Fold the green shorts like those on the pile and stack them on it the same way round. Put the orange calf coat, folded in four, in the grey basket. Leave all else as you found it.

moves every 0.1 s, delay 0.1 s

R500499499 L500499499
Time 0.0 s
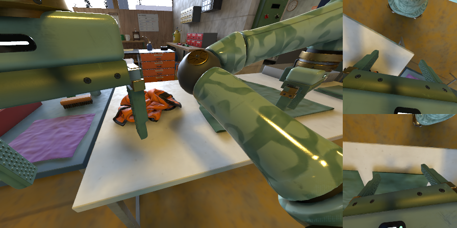C535 R584548321500600500415500447110e516517313 L478531272499600500415500448110e417490235 E469535

R500498499 L500498499
R501495499e501496498 L501495499e501495498
R501492499 L501491498e502491496
R501488498e502490495 L502487498e503487494
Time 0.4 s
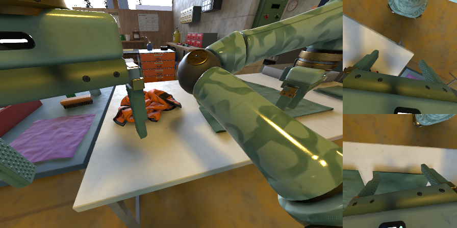C535 R583548321500600500415500447110e516518313 L478530272500600500414500448110e417491236 E469535

R501484498501500500500e502487494 L501485498501500500500e504484493
R501480499e503483492 L501481499e505480491
R501477499e503480491 L501477498e506477490
R500474499e503477490 L501474499e508475490
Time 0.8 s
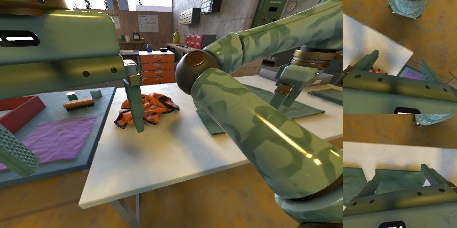C535 R581548325500600501415500447110e515517314 L476530276499600501414500448110e417489235 E469535

R500475499e503478490 L500475499e507476491
R501475499e504478490 L500476499e507476491
R501478499e504480491 L500477499e506477492
R500477499e503479491 L501477499e507476492
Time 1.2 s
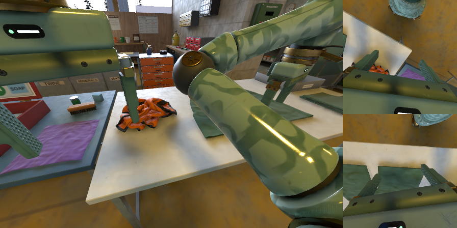C535 R579547329500600501415500447110e513519315 L473529280499600501414500448110e417490237 E469535

R500477500e503479491 L500477499e507477492
R500479500e503480492 L500479499e506478493
R500479500e504481492 L500479500e506478493
R500477499e504480492 L500478500e507477493
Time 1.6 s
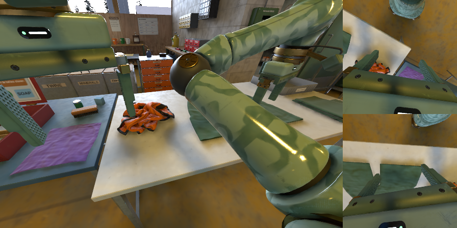C535 R576548334500600501415500447110e511520315 L470530284499600501414500448110e417490238 E469535

R501478499e504480492 L500478499e507478493
R501481499e503482493 L500480499e505480494
R500480500e504481493 L500480500e506479494
R500478500e504480492 L501479500e506478494
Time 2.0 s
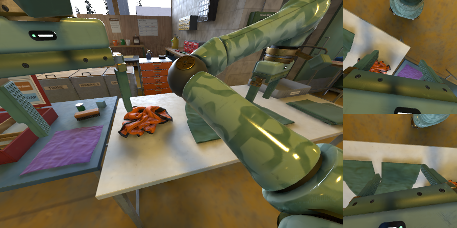C535 R573548338500600501415500447110e510520316 L467530289499600501414500448110e417489239 E469535

R501477499e504479492 L501477499e507477494
R501478499e504479492 L500477499e506478494
R500479500e503480493 L500479500e506479494
R500481500e503482494 L500481500e505480495
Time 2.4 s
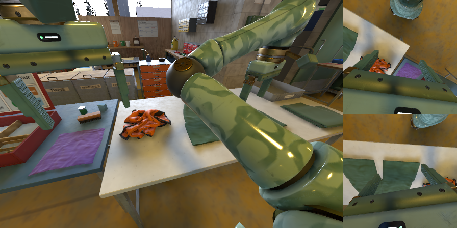C535 R571548342500600501415500447110e509521317 L465530293499600501415500448110e417490240 E469535

R500479500e503481494 L500480499e505479495
R500478499e504480494 L500479499e505479495
R500479499e503481494 L500479499e506479495
R500480499e503482494 L500480500e506480496
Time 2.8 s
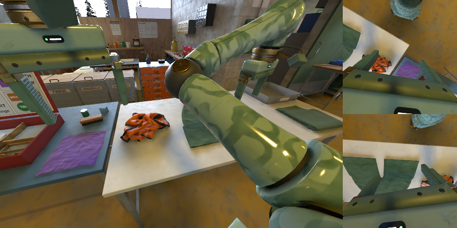C535 R568549346499600501415500447110e508522318 L463531296499600501414500448110e417490242 E469535

R500479500e503480494 L500479500e506479496
R500479500e503480494 L500479500e505479496
R500479500e503480495 L500478499e505479496
R500479500e503480495 L500479500e506479497
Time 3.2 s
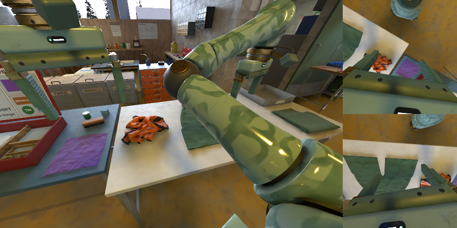C535 R567549349500600501415500447110e508524319 L461531299499600501414500448110e417491243 E469535

R500479500e503480495 L500479500e506479497
R500479500e503481495 L500480500e505480497
R500480500e503481496 L500480499e505480497
R500479500e503481496 L500480500e505480497
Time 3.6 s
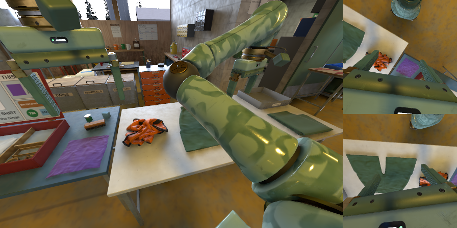C535 R565549352499600501415500447110e507523319 L459531303499600501414500448110e418490245 E469535

R500480500e503481496 L500480500e505480498
R500480499e503481496 L500479500e504480498
R500480499e503481496 L500479500e504479498
R500479500e503480496 L500480500e504479498
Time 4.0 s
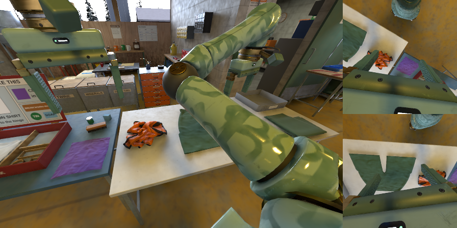C535 R563550354499600501415500447110e507525320 L458532305499600501414500448110e418492246 E469535

R500481500e503482497 L500482500e503480498
R500485500e502485497 L500485500e502482499
R500489500e501489498 L500489500e501487499
R500493500 L500493500499500500500e501493499
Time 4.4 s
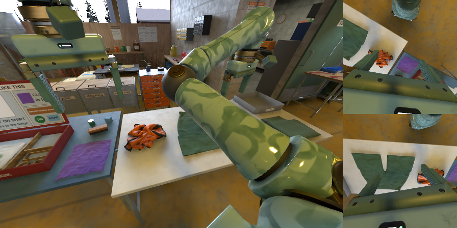C535 R562552357499600501415500447110e506526321 L456534308499600501414500448110e418492248 E469535

R500496500499500500500 L499496500e501497500
Le501498499
hold
hold
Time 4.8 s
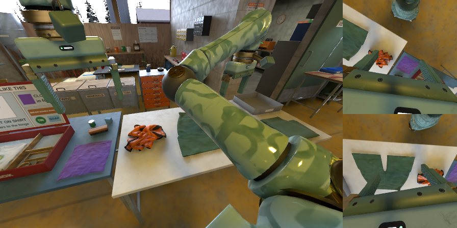C535 R561552357499600500415499447110e507526321 L456534308499600500415499448110e418492248 E469535

hold
hold
E487509
E465524
E446538
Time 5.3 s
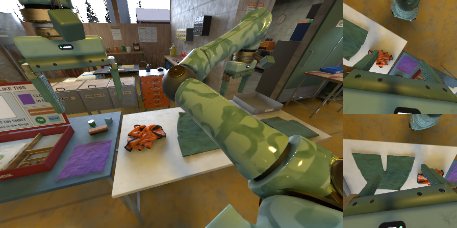C535 R560552358499600500415499447110e506526321 L455534308499600500415499447110e418492247 E468536

E444539
E461527
hold
hold
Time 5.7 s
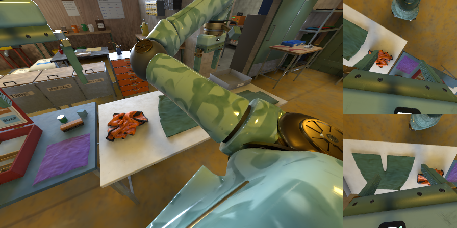C544 R531549369499600500429499429110e486523321 L439531297499600500428499430110e416488230 E456544

hold
hold
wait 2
B500500499
B502497494
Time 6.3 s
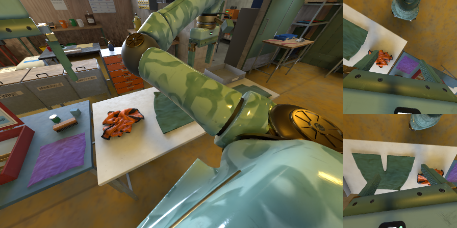C544 R529549370499600500430499428110e484523321 L438531297499600500429499429110e416488229 E455545

B506493485
B509489475
R501501503500500500500 B512485466
B515481458
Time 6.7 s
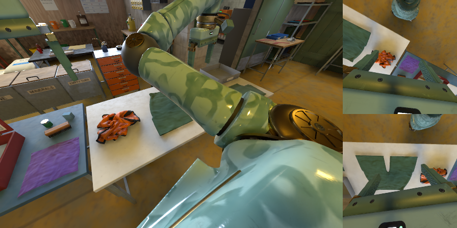C544 R529548370500600500430500428110e484523321 L438531297499600500429500429110e416488229 E455545

B518478450
R501500500 B520475443
B522472437
B524469432
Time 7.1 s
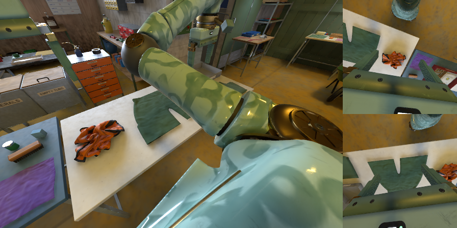C544 R529548370500600500430500428110e484523322 L438531297499600500429499429110e416488229 E455545

B525467429
B525466427
B525466426
B525466426
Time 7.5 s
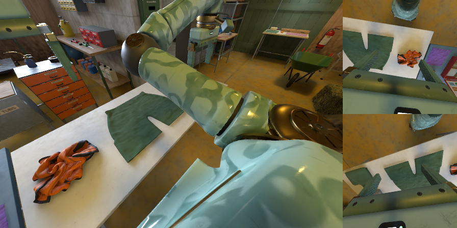C544 R529548370500600500430500428110e484523321 L438531297499600500429499429110e416488229 E455545

B525467427
B524469430
B523471435
B521473440
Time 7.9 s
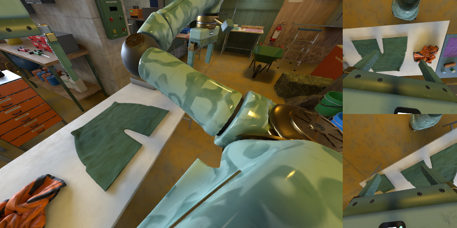C545 R529549369499600500430500428110e482523318 L438531297499600499429499429110e416488224 E455545

B519476447
B516479454
B513483462
B510487471
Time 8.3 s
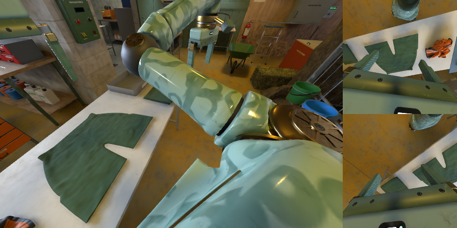C545 R529549369499600500430500428110e484523321 L438531297499600499429499429110e416488229 E455545

B507492481
B504496491
hold
hold
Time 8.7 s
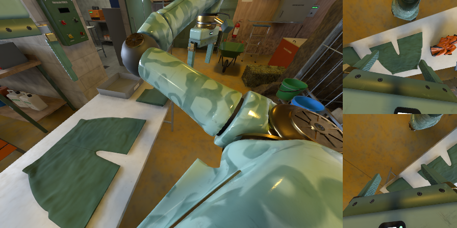C544 R529549370499600500430500428110e484523321 L438531297499600500429499429110e416488229 E455545

hold
hold
L501500500
hold
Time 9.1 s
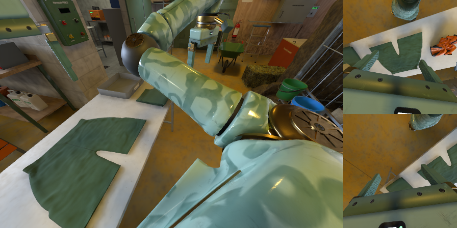C544 R529548370500600500430500428110e484523321 L438531297499600500429499429110e416488229 E455545

hold
hold
E512501
E539504
